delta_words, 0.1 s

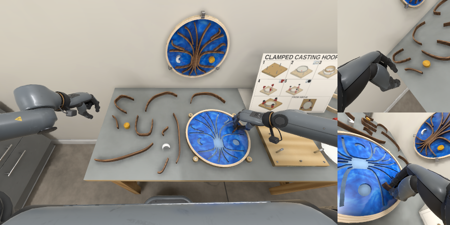R 338 577 337, -5 99 9, -71 -10 69, 0, tips 17 38 123, 24 54 125, 6 54 124, -14 43 57. L -333 478 352, 1 100 0, -24 0 -97, 10, tips 17 -28 124, 25 -65 125, 6 -44 75, -13 -41 66. Base. Camera 611, 0 81 59, 100 0 0

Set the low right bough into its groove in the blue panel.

R left 1 down 1 ccw 1t505526488i499483492m500488493r500500500 L right 0 open 1t500500500i500500500m500500500r500500500 B500500500
